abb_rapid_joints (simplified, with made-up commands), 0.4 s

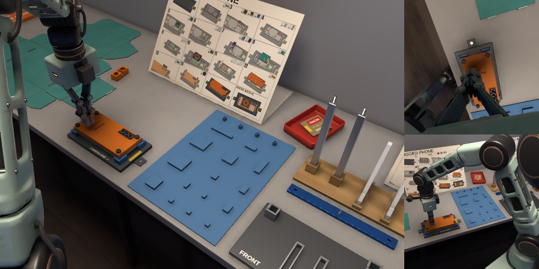R joints -24 25 3 102 -1 54 134, 463 216 73, 0 1 -100, 96 -29 0, 0. Torso joints 346. Base. Camera -87 -291 671, 68 25 -68, 36 -93 1
MoveAbsJ [-24.1,24.8,2.8,101.5,-1.0,53.6,133.9], v10, fine, tool0;
g_MoveTo 0.0;
Set_torso [345.7];
Set_base [0.0,0.0,0.0];

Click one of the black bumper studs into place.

MoveAbsJ [-27.6,28.6,3.0,99.5,-1.4,52.0,137.9], v100, fine, tool0;
g_MoveTo 0.2;
Set_base [0.0,0.1,0.0];
